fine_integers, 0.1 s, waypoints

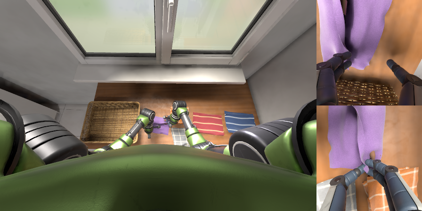R 324 -87 38, 7 26 -96, 100 -2 7, 0, tips 0 -13 144, 12 -1 146, -12 -3 145. L 252 68 41, 4 0 -100, -100 0 -4, 82, tips 0 50 146, 12 -49 147, -12 -49 147. Base. Head 0 69. Camera 88 0 1016, 36 0 -93, 0 -100 0
32386,-8690,3796,-21254,-20990,-3496,0,0,-1299,14367,1151,-72,14558,-1152,-264,14486,25218,6819,4114,-21989,21998,-398,8158,0,4999,14565,1151,-4853,14658,-1152,-4886,14675,0,0,0,-7,11997

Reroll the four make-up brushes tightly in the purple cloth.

31867,-8603,3847,-21298,-21040,-3400,0,0,389,13575,1152,-1467,13769,-1152,-1459,13791,25205,6803,4178,-22028,22036,-363,8190,0,5028,14563,1151,-4849,14645,-1152,-4944,14639,3,8,-1,-96,11957
